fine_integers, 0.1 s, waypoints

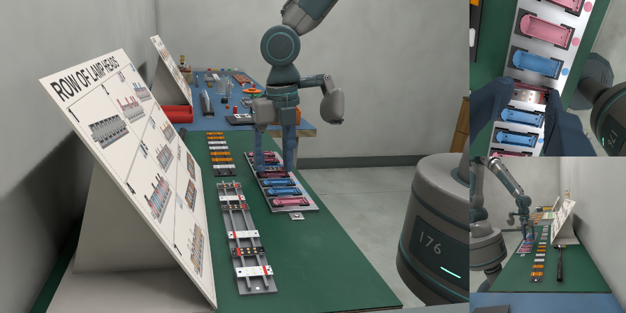R 398 -230 32, -11 4 -99, -96 27 11, 46. Base. Camera 783 357 310, -39 -85 -35, -91 40 2
39760,-23045,3243,18573,-24529,-1469,4581,0,0,0

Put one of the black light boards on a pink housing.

39801,-22983,2863,18543,-24475,-1485,4427,-29,-108,-1
